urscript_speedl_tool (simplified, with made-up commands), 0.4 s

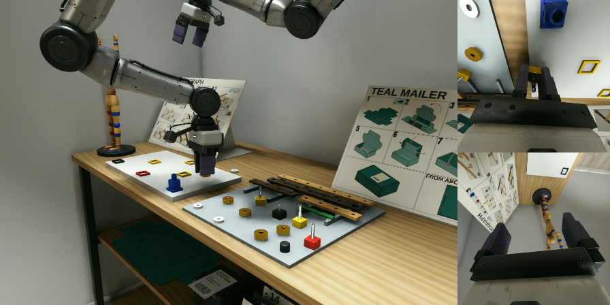R -128 -60 1192, -35 93 14, -50 -6 -86, 94. L -64 274 882, -1 100 -5, -48 4 87, 21. Camera 336, 0 25 97, 100 1 0

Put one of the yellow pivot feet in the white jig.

right: speedl(in_tool([0.000, 0.000, 0.000, 0.00, 0.00, 0.00]), a=5)
right: rq_move(0)
left: speedl(in_tool([0.030, 0.215, -0.012, 0.13, 0.09, -0.39]), a=5)
left: rq_move(255)
